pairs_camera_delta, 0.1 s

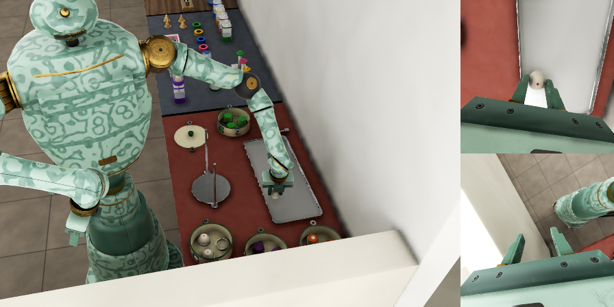R -404 207 1158, -35 64 68, 8 -71 70, 53. L 174 147 1683, 0 55 84, 100 -2 1, 33. Base. Camera 2134, 2 -70 -71

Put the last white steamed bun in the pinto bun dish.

R: position x=+0 y=+0 z=+0 | L: position x=-21 y=-4 z=-36 rotation rx=+0.1 ry=+3.4 rz=+3.6 grip=-1
